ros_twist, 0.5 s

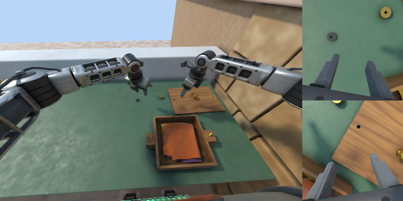R 534 -228 147, 14 12 -98, 72 -70 1, 58. L 550 24 146, 24 -13 -96, -52 -86 -1, 46. Base. Head -4 48. Camera 119 -5 548, 67 -4 -74, -6 -100 0

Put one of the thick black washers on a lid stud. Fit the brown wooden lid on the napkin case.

right_twist: {linear: {x: 0.084, y: -0.138, z: -0.021}, angular: {x: 0.05, y: -0.04, z: -1.25}}
right_gripper: {position: 0.058}
left_twist: {linear: {x: 0.099, y: 0.049, z: -0.108}, angular: {x: -0.07, y: -0.06, z: 0.46}}
left_gripper: {position: 0.046}
cmd_vel: {linear: {x: 0.000, y: 0.000}, angular: {z: 0.000}}
head: {pan: 0.00, tilt: 0.00}
